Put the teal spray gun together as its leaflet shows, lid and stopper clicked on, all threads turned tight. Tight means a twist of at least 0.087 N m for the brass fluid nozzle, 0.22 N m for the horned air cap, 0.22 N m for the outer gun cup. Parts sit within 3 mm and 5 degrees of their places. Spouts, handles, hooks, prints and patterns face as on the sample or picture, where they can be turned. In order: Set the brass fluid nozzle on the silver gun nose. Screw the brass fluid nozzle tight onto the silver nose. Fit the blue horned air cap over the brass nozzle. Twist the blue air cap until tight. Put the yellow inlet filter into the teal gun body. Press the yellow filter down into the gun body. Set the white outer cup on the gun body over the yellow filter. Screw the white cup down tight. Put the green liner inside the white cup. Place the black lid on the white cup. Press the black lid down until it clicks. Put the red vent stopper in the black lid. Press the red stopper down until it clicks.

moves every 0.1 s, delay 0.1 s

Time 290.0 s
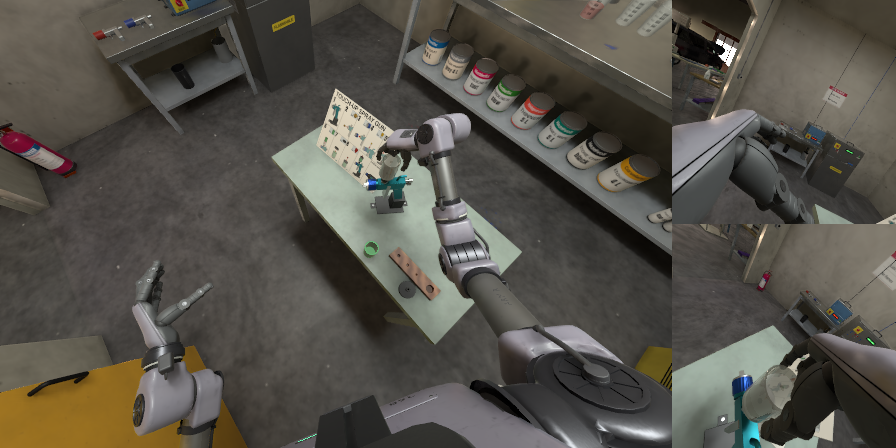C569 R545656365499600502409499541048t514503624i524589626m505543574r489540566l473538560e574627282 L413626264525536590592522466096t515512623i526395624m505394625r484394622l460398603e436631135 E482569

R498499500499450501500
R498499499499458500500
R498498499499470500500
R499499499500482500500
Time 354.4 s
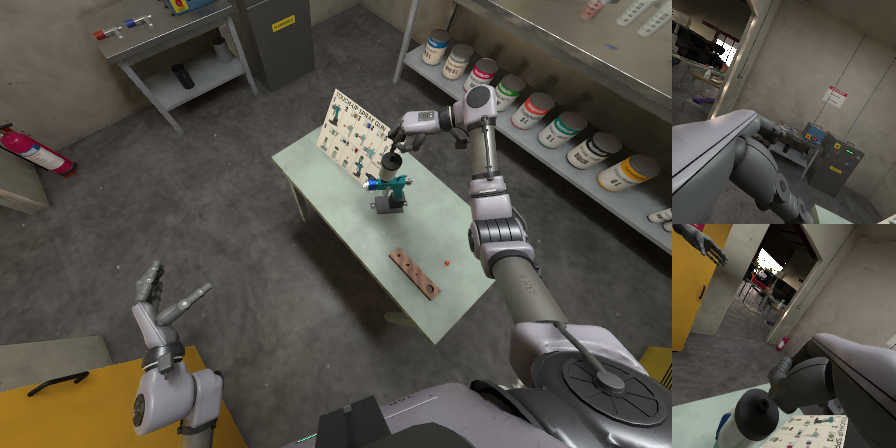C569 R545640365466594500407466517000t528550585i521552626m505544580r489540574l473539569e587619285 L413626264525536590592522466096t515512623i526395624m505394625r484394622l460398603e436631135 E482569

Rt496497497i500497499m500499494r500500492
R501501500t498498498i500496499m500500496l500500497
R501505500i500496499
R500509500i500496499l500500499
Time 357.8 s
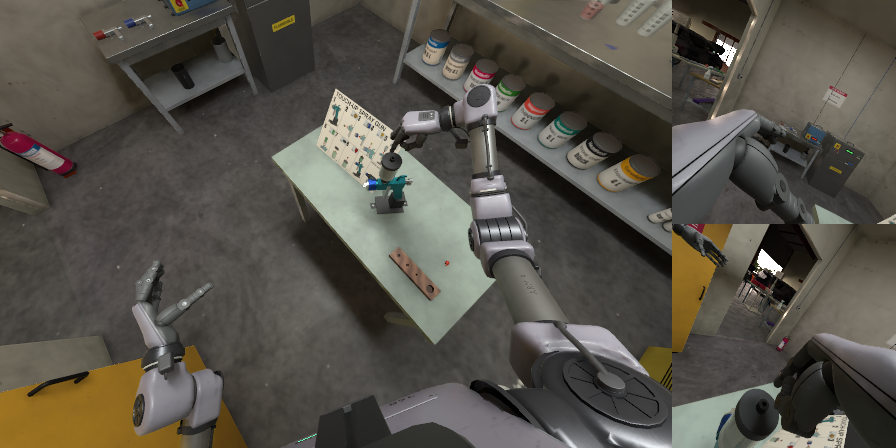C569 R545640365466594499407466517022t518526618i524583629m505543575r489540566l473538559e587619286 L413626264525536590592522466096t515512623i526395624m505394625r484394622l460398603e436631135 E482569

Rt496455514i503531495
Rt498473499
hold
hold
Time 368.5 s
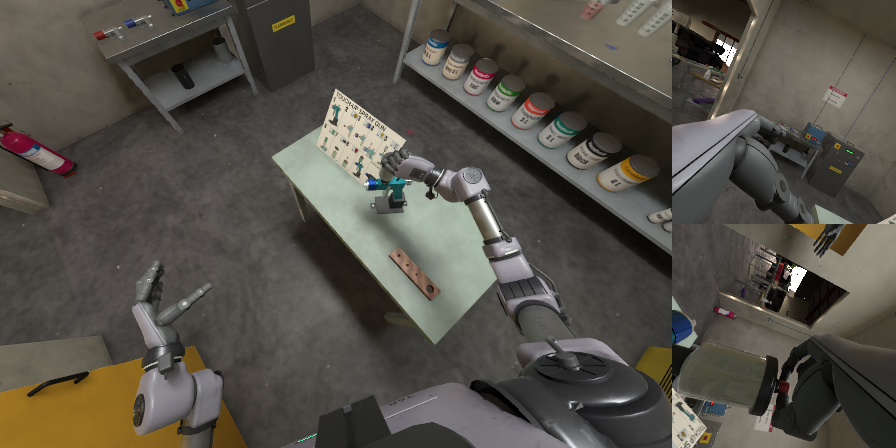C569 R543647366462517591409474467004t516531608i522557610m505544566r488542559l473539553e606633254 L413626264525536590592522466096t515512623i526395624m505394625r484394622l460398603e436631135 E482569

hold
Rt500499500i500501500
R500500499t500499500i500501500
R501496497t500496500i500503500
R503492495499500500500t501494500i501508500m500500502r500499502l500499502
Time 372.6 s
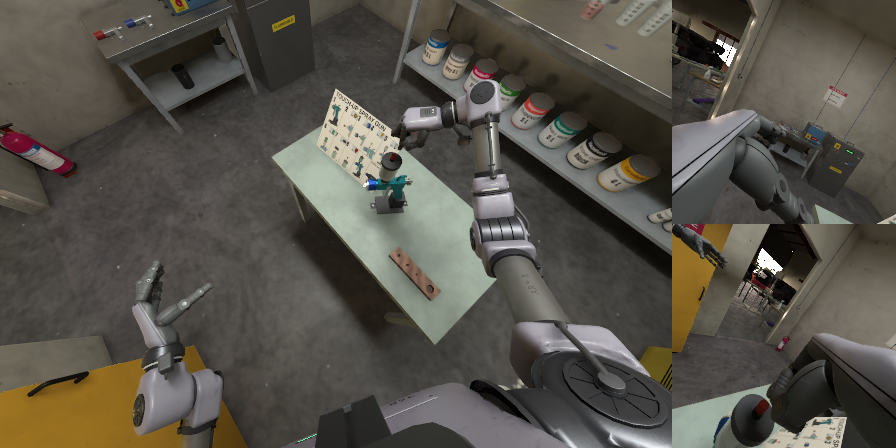C569 R545637365466594500407466517000t530546586i520537620m505543574r489540568l473537560e588618286 L413626264525536590592522466096t515512623i526395624m505394625r484394622l460398603e436631135 E482569

R500511500t493497495
R500515500t493496495
R501516500t493496496
R501513499
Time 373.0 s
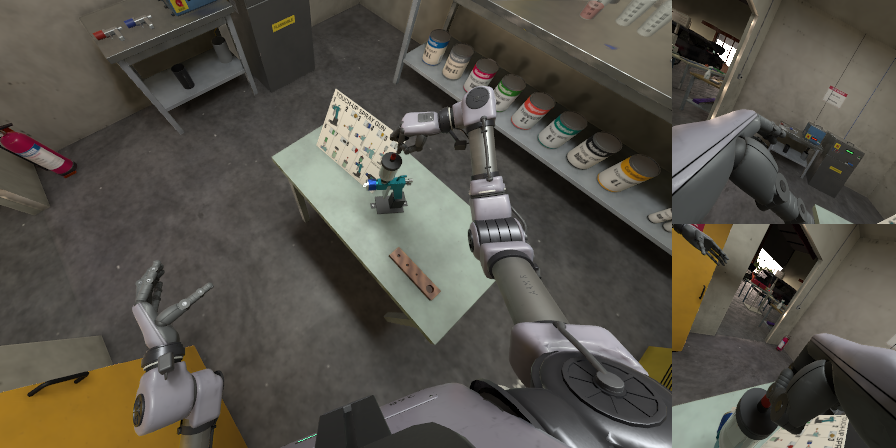C569 R545643365466594500407466517000t530544585i520540622m505543574r489540566l473537559e587619285 L413626264525536590592522466096t515512623i526395624m505394625r484394622l460398603e436631135 E482569

R500509498t494498497
R500510497t498500498
R500514495
R501518494499500500500t498501499
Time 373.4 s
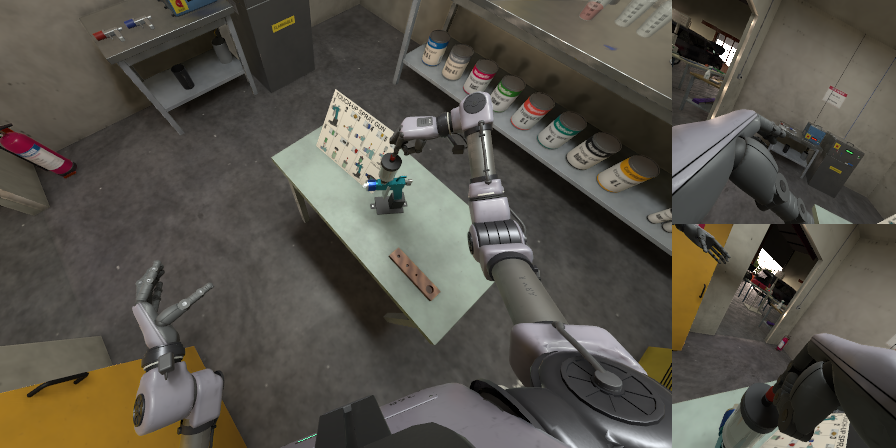C569 R546644365465594501408466516000t523542581i520548625m505543574r489540566l473537559e587620284 L413626265525535590592522466096t515512623i526395624m505394625r484394622l460398603e436631135 E482569

R501520493t499501499i500501500
R500522493
R499523492t500501499i500499500
R499523492
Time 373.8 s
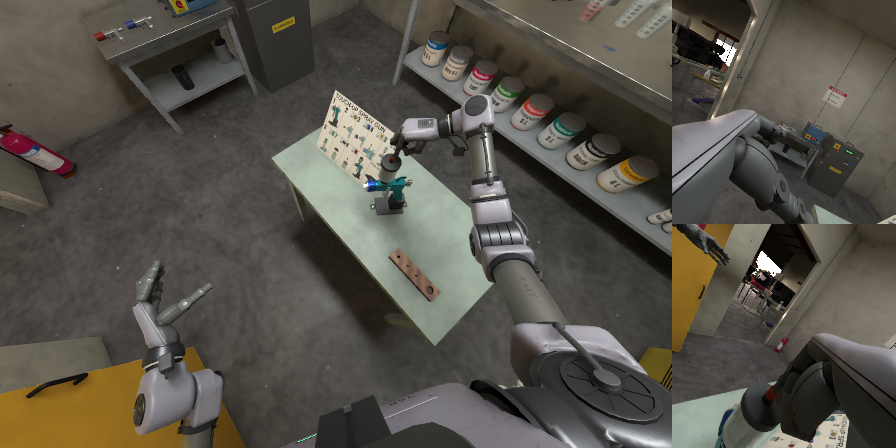C569 R546645364464593501408464516000t522543581i520547625m505543574r489540566l473537559e588621283 L413626265525535590592522466096t515512623i526395624m505394625r484394622l460398603e437632134 E482569

Rt499501500
hold
Ri500499500
R498521493
R498518494
R497513496i500498499
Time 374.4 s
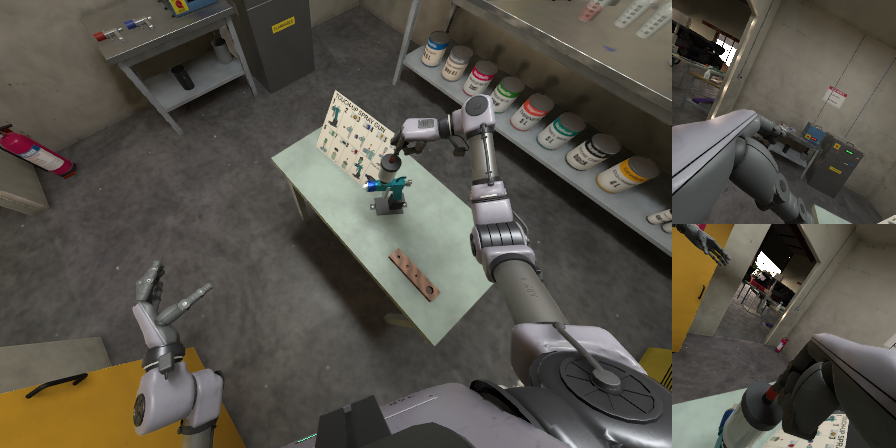C569 R546644364464593501408464516000t521544581i521549625m505543574r489540566l473537559e588621283 L413626265525535590592522466096t515512623i526395624m505394625r484394622l460398603e436632134 E482569

R496507497i500497499
R497499499
R498490500
R498482501
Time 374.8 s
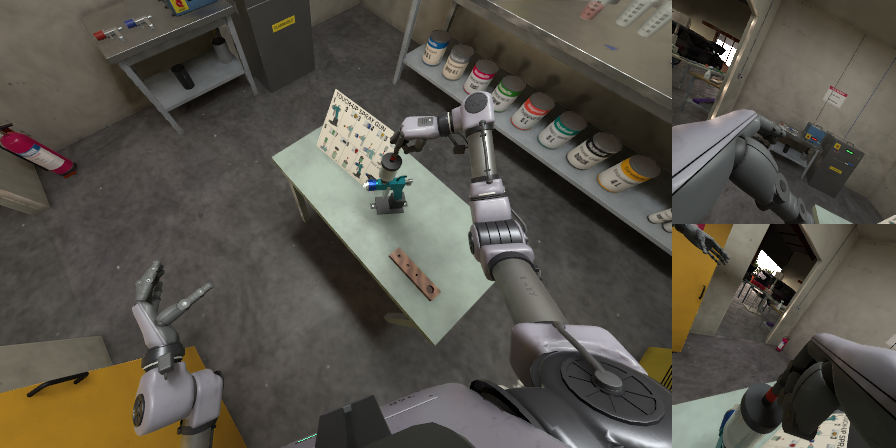C569 R546643364465594499408466517000t521544581i520546624m505543574r489540566l473537559e587619285 L413626264525536590592522466096t515512623i526395624m505394625r484394622l460398603e436631134 E482569

R500480501
R500487500i500501500
R500494500
hold
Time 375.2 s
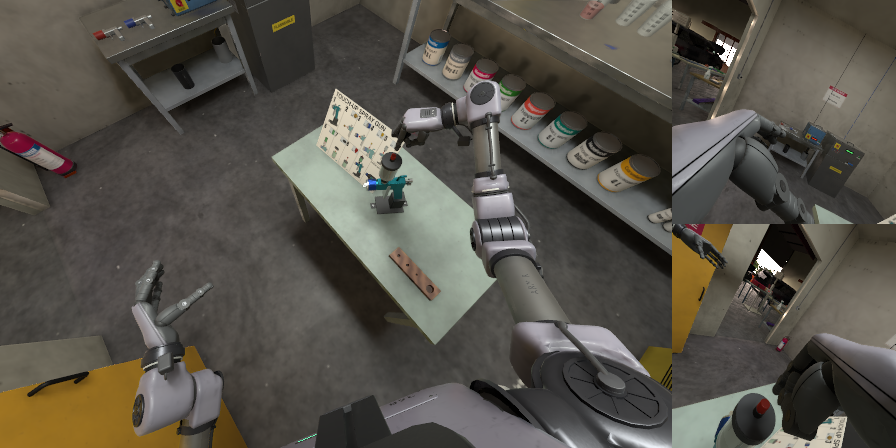C569 R545637365466594500407466517000t521544581i520546624m505543574r489540566l473537559e588618286 L413626264525536590592522466096t515512623i526395624m505394625r484394622l460398603e436631135 E482569

Ri500499500
hold
R501498495i500499500
R502494486i500501500
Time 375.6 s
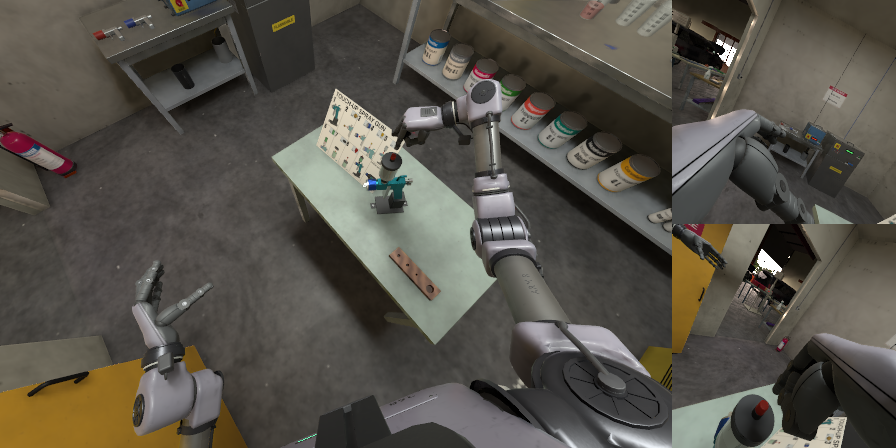C569 R545636365465594500407466517000t521544581i520546624m505543574r489540566l473537559e589618285 L413626264525536590592522466096t515512623i526395624m505394625r484394622l460398603e436631135 E482569

R503490475
R503486467
R504483462i500502501
R505482460i500502501
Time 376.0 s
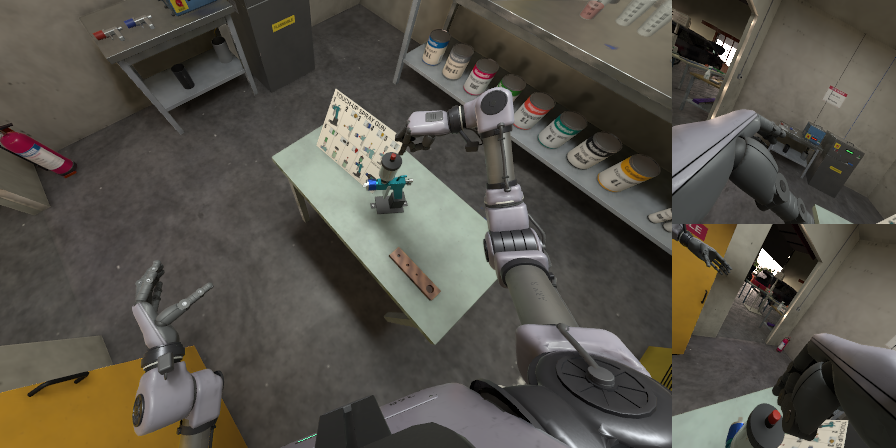C569 R547630351466594500407466517000t521543581i520545624m505543574r489540566l473537559e602620275 L413626264525536590592522466096t515512623i526395624m505394625r484394622l460398603e436631135 E482569

R504484463
R503488471
R502492481
R501496492
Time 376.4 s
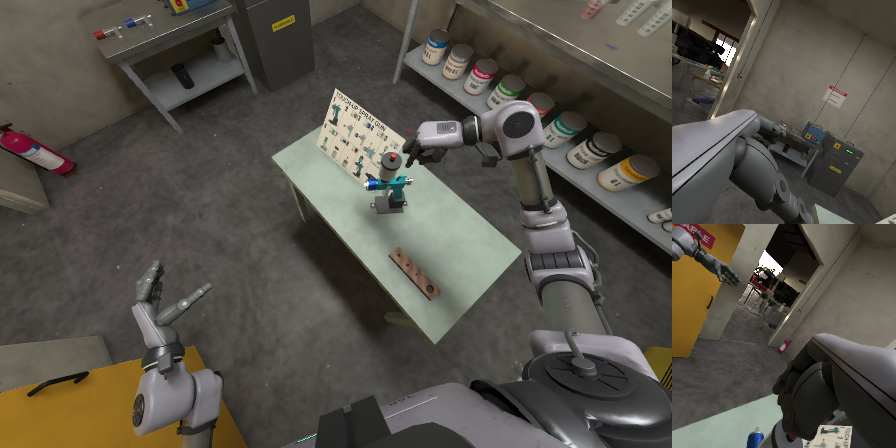C569 R548625339466594500407466517000t521544581i520547624m505543574r489540566l473537559e617614266 L413626264525536590591522466096t515512623i526395624m505394625r484394622l460398603e436631135 E482569

hold
hold
hold
Rt500501502i500503501m500500501
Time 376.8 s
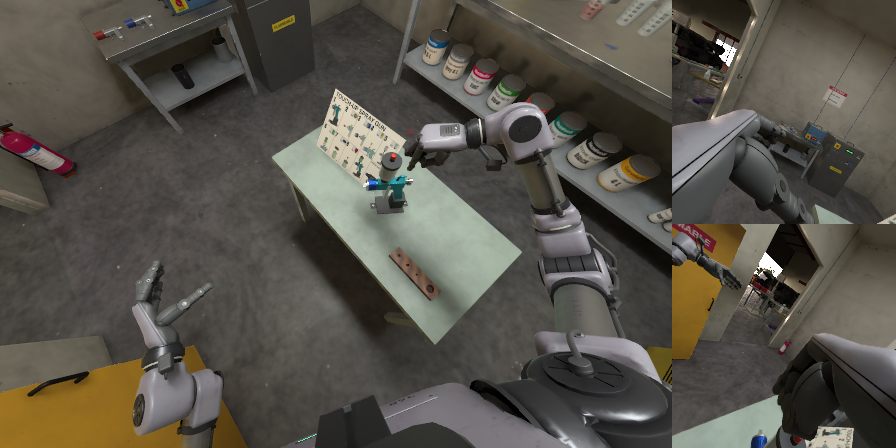C569 R548624338465594500407466517000t521544581i520547625m505543574r489540566l473537559e618614266 L413626264525536590592522466096t515512623i526395624m505394625r484394622l460398603e436631135 E482569

Rt499499517i502518504m500501511r500499505l500500501
Rt497481538i503537505m500512533r500501525l501497514
Rt495458540i504547501m500542546r499527550l499511539
Rt496448523i504542496m500554537r496554549l492543547
Rt498463506i503526495m500544516r495562527l487563527
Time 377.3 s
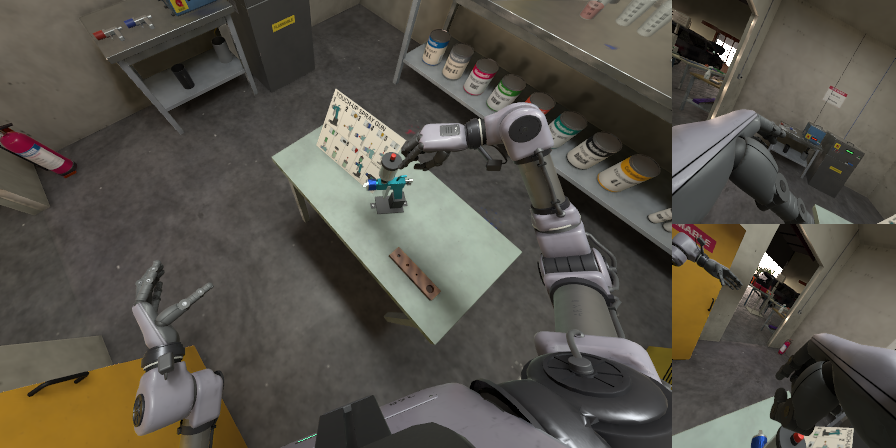C569 R548624338465594500407466517046t517516623i524587629m505568618r489552608l473539589e618614266 L413626264525536590592522466096t515512623i526395624m505394625r484394622l460398603e436631135 E482569

Rt499482498m500526502r497535506l490548505
Rt499493498m500512499r498517498l495525494
Rr499507498l498509496
Rl499505498
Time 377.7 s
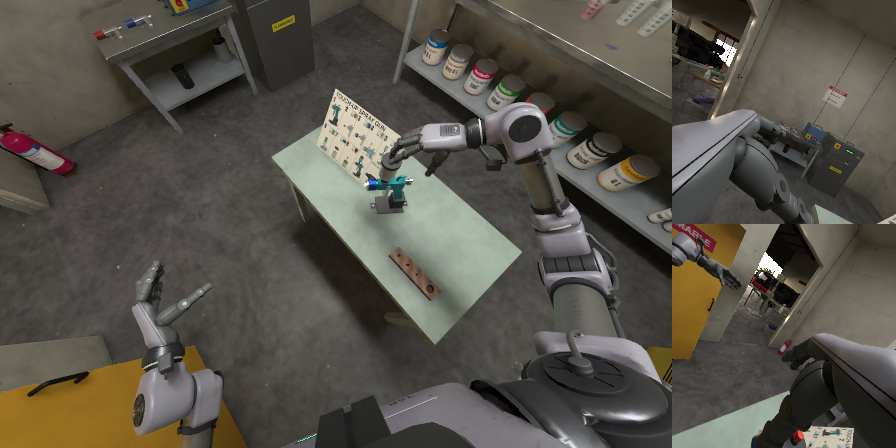C569 R548624338465594500407466517096t515489623i526605624m505605625r484603622l461599605e618614266 L413626264525536590592522466096t515512623i526395624m505394625r484394622l460398603e436631135 E482569

Rr500502500
hold
hold
hold
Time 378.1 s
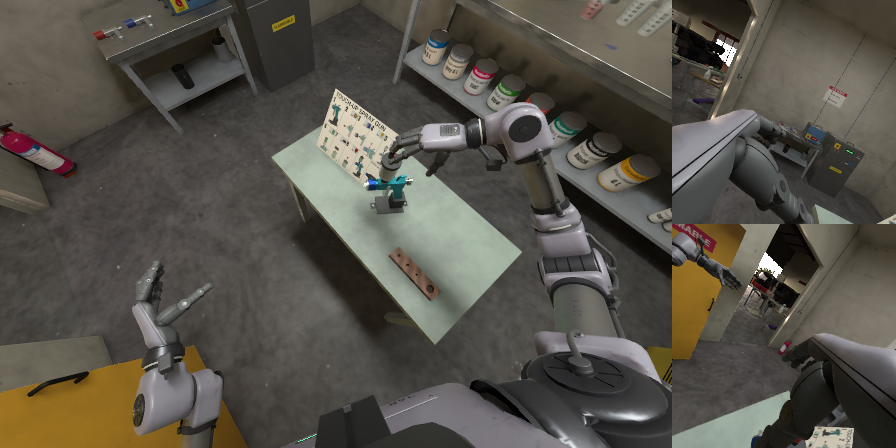C569 R548624338465594500407466517096t515488623i526606624m505606625r484606622l460602603e618614266 L413626264525536590592522466096t515512623i526395624m505394625r484394622l460398603e436631135 E482569

hold
hold
hold
hold
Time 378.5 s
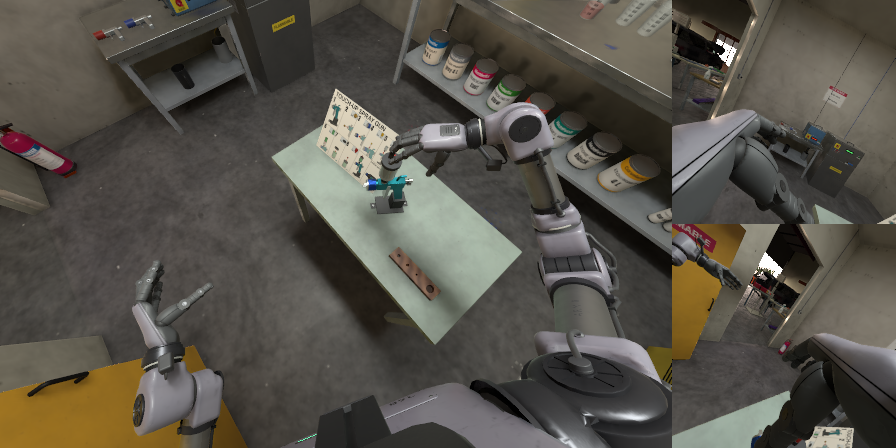C569 R548624338465594500407466517096t515488623i526606624m505606625r484606622l460602603e618614266 L413626264525536590592522466096t515512623i526395624m505394625r484394622l460398603e436631135 E482569

hold
hold
hold
hold
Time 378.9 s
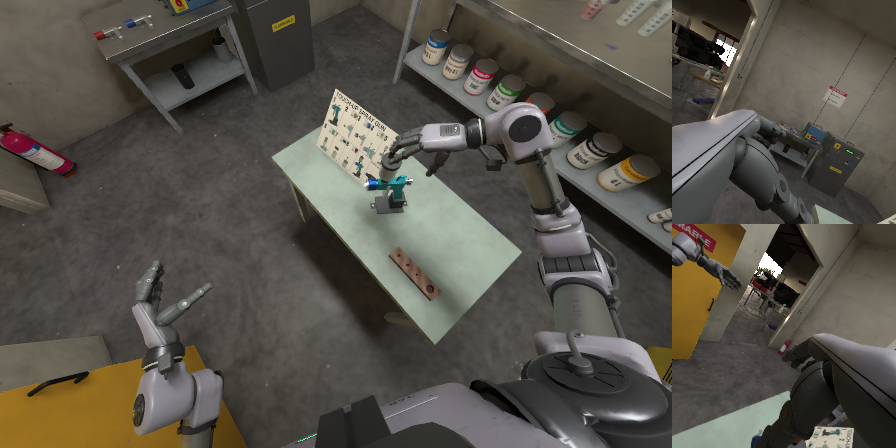C569 R548624338465594500407466517096t515488623i526606624m505606625r484606622l460602603e618614266 L413626264525536590592522466096t515512623i526395624m505394625r484394622l460398603e436631135 E482569

done
